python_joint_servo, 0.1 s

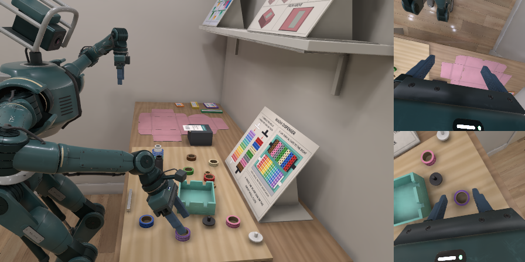R joints 102 79 -117 104 -121 49 54, 514 -456 59, 56 -15 -81, -25 -97 0, 60. L joints 139 78 -101 123 -59 115 -129, 288 331 293, 0 0 -100, 0 100 0, 110. Torso joints 330. Base. Camera 414 -1104 581, 17 92 -36, 99 -16 7
right.servo_j([1.773, 1.374, -2.048, 1.817, -2.112, 0.856, 0.945])
right.gripper.move(0.060)
left.servo_j([2.428, 1.366, -1.755, 2.155, -1.037, 2.007, -2.248])
left.gripper.move(0.110)
torso.move(0.330)
base.move(0.000, 0.000, 0.000)

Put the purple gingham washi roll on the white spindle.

right.servo_j([1.763, 1.370, -2.051, 1.812, -2.119, 0.846, 0.953])
